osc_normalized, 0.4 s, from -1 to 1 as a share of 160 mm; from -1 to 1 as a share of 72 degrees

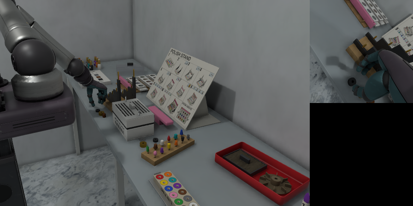R 347 370 48, 0 0 -100, 93 38 0, 30, tips 15 24 124, 24 69 126, 6 69 125, -10 40 66, -21 39 60. Base. Camera -23 -860 599, 45 80 -40, 87 -49 1

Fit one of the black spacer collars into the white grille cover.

[-0.002, -0.008, -0.139, 0.000, 0.000, 0.000, 0.38, 0.000, 0.000, 0.000, 0.000, 0.000, 0.000, 0.000, 0.000, 0.000, 0.000, 0.000, 0.000, 0.000, 0.000, 0.000, 0.000, 0.000, 0.000]
